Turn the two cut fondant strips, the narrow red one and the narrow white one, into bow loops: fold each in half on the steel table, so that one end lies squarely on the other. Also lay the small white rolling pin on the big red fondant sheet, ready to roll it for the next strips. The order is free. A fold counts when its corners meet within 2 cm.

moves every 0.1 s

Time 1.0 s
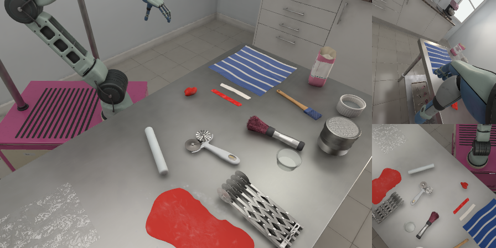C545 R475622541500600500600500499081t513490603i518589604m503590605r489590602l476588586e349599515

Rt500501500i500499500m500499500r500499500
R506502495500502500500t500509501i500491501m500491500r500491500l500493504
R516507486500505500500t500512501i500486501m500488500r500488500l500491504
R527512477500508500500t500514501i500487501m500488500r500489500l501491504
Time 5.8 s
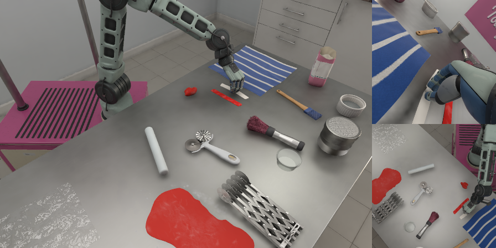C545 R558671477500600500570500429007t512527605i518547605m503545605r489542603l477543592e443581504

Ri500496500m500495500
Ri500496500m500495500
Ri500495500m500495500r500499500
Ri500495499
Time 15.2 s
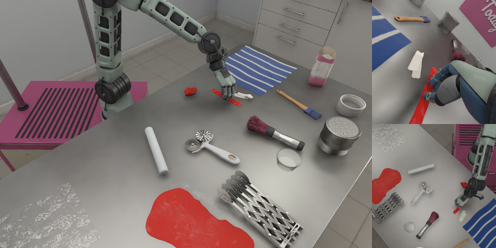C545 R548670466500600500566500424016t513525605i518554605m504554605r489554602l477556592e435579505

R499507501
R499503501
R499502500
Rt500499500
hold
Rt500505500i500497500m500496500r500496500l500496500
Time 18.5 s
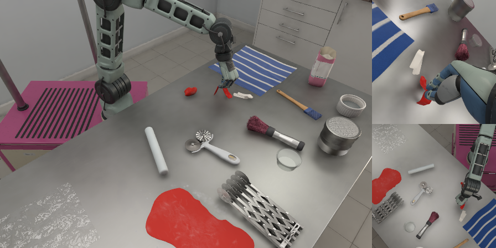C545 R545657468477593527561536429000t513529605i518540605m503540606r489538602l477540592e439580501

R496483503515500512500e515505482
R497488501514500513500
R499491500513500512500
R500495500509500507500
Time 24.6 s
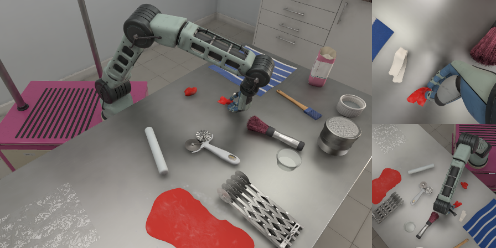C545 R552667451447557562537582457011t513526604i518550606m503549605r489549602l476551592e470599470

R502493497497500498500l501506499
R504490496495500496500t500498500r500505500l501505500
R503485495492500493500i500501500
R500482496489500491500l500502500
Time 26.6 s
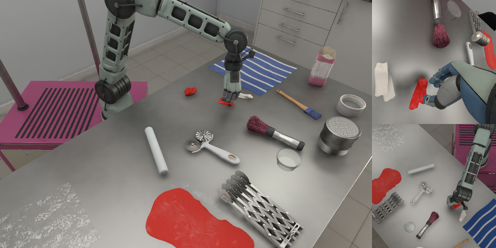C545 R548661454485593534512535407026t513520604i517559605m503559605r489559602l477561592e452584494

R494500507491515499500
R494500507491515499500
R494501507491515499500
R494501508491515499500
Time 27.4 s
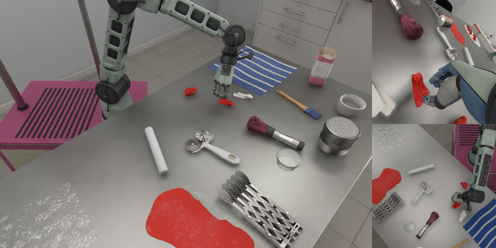C545 R544663459499600510469509405026t513520604i517559605m503559605r489559602l477561592e452583501

R494500507491515499500
R495501507491514499500
R496500505495508500500
hold
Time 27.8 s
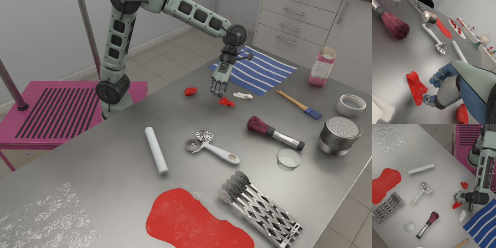C545 R542663461500600500454500411026t513520604i517559605m503559605r489559602l477561592e454584503

R499498500500500500500
hold
R499501501
R498509503498501500500
R498516504497501501500
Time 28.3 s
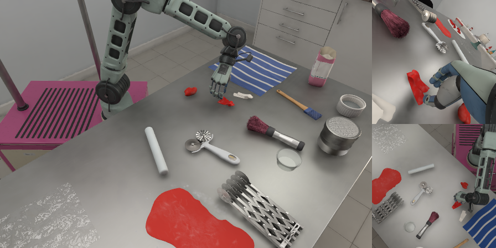C545 R542666462500600498454498411026t513520604i517559605m503559605r489559602l477561592e454584503

R498515503
R498511501
R499507500
R499505500e502501495
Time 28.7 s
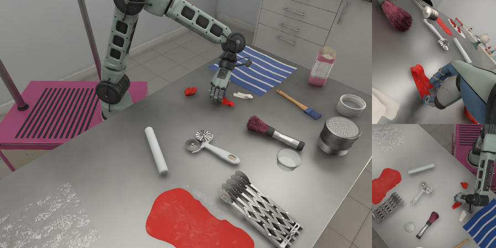C545 R542671462499600498453497412026t512520604i517559605m503559605r489559602l477561592e457585503

R499502501
hold
R499502501
Rt500499501
Rt500503501i500495500m500496500r500495500l500496500
Rt500504500l500495500
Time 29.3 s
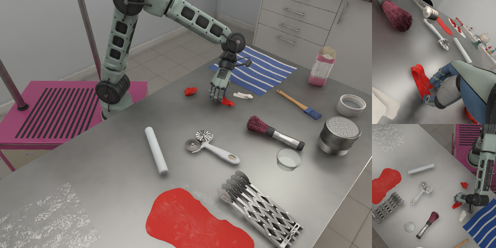C545 R542671462499600498453498412025t512521604i517558606m503558605r489558602l477561592e456585502

Rt500505500i500494500m500496500r500494500l500495500
Rt500505500i500496500m500496500l500495500
Rt500505500m500496500
Rt501506499i500496499m500499500r500495500l500494500
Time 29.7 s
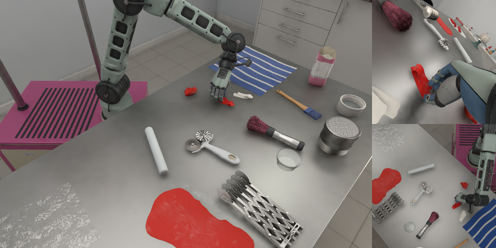C545 R542671462500600498453498412017t512522605i517552606m503553605r489552602l476554592e456585502

Rt502518495i500490497m500496499r500494500l500494500
Rt503526490i500486495m500494498
Rt502519493i500491497m500495498r500497500l501497500
Rt501508497i499494498m500498499r500497500l501498500
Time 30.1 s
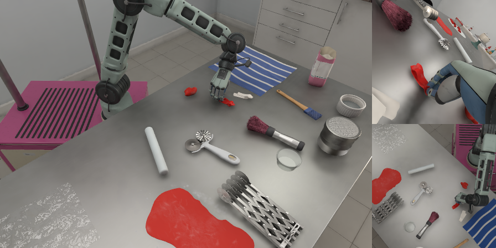C545 R542671462499600498453498412000t514536602i518546604m503547603r489546602l476548592e457585502

R499501500t500503499i499496499m500501501l500498500
Rt500501500i500497499l500498500
Rt500499501i500498500r500499500
Rt500498501m500501501r500499500l500499500
Rt500497501i500499500l500499500
R499501501t500497501r500499500l500499500
R499499501i500500501
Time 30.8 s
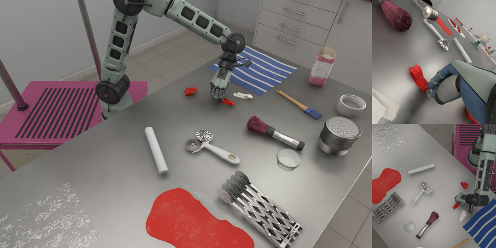C545 R542671462499600497453497412002t513533603i518545604m503549605r489543602l477545592e457585502

R499497501t500497501
Rr500499500l500499500
hold
Rt500497501i500506500m500502500r500510500l500509500
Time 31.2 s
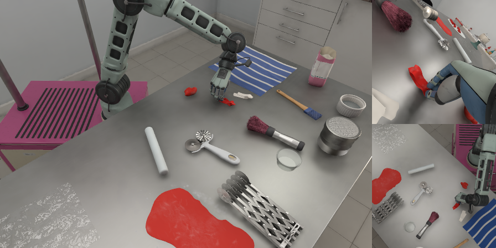C545 R542671462499600498453497412004t513530604i517545605m503549605r489542603l477544592e456585502

hold
Rm500502500r501507499l500507500
Rt500497500i500504500m500503500r500504500l500505500
Rm500503500
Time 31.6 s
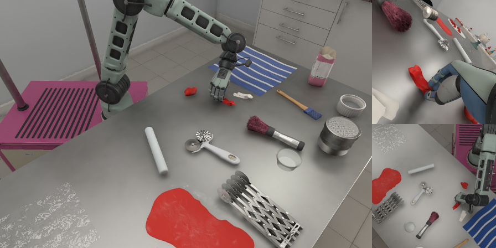C545 R542671462499600498453497412012t513527605i518552605m503551605r490552602l476553592e456585502

R499498501r500502500
hold
hold
R499497500
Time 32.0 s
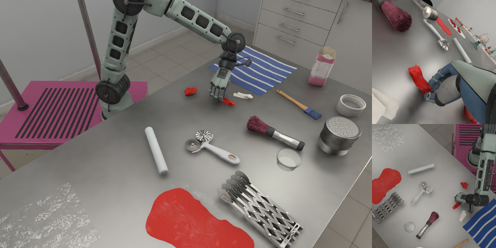C545 R542671462499600498453497412015t513526605i518553605m503554605r490554602l476556592e456585502

R499494500
R499489500
R499483501
R498476502
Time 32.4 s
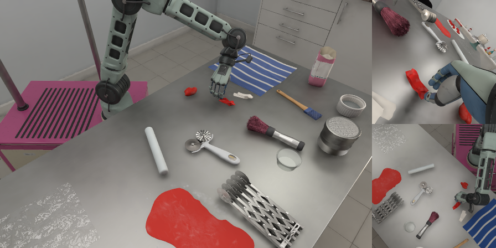C545 R542665462499600498453497412015t513526605i518553605m503554605r490554602l476556592e455584502

R496473502
R496482501
R498494501
hold
hold
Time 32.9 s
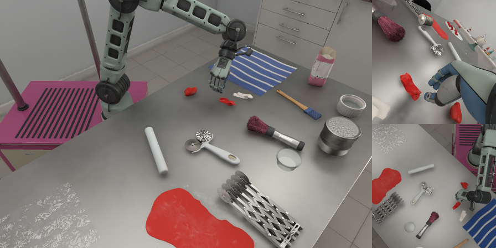C545 R541659462499600498453497412015t513526605i518553605m503554605r490554602l476556592e452583503

R506500504500508500500t500501500r500498500l501499500
R513501508500516500500t500506499i500497500m500499500
R515503509501518499500t500501500i500498500m500498500r500499500
R514502509501518499500i500499500
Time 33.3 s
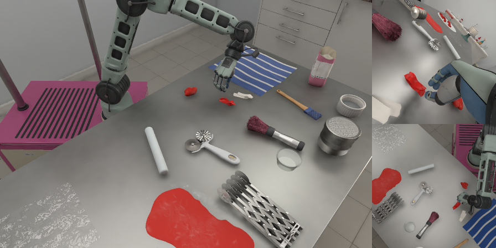C545 R546660465499600498438498422011t513529604i518552605m503553605r490552602l477555592e460586502

R515502509500518500500
R515502509500518500500
R514502510501518499500
R514501509501518499500
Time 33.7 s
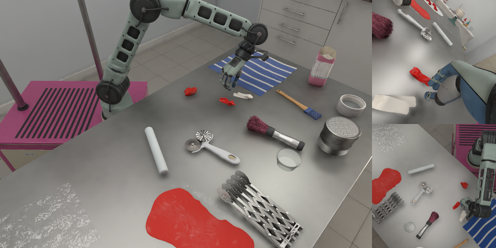C545 R553662469499600499419499442012t513527604i518552605m503552605r490552602l477555592e472592501

R515502509500519499500
R514502509500517499500
R508500505500510500500
hold
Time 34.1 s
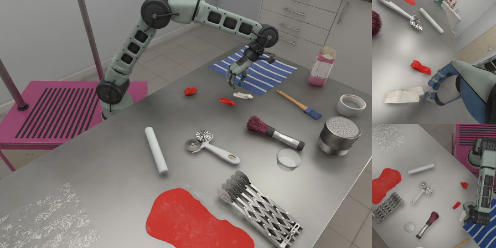C545 R559663472500600500407500462012t513527605i518552605m503552605r490553602l477555592e480597500

R499499501
hold
R499501500
R501510500501499499500
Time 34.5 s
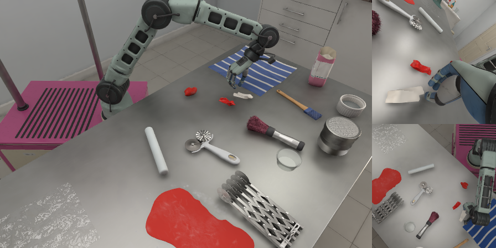C545 R559663472500600500407500462012t513527605i518552605m503552605r490553602l477555592e480597500

R503518500501498499500
R502516500500498499500e503503496
R500510500
R499507500
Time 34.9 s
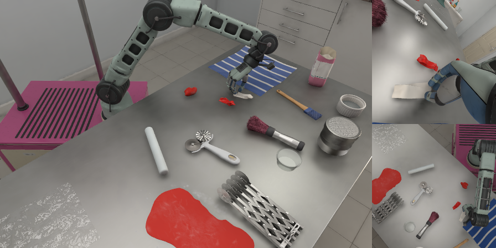C545 R560670472501600500408501460012t513527605i518552605m503552605r490553602l477555592e482598499

R499505501
R499502501
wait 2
Rt500505500i500495500m500496500r500495500l500495500
hold
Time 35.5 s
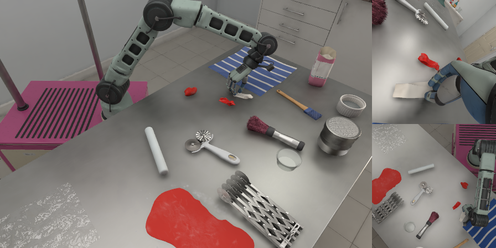C545 R560671472501600500408501461011t513527605i518551605m503551605r490551602l477553592e482598499

Rt500505500i500495500m500495500r500495500l500494500
Rt500505500i500494500m500495500r500495500l500494500
Rt500506500i500494500m500495500r500495500l500494500
Rt500506500i500498499m500495500r500495500l500494499
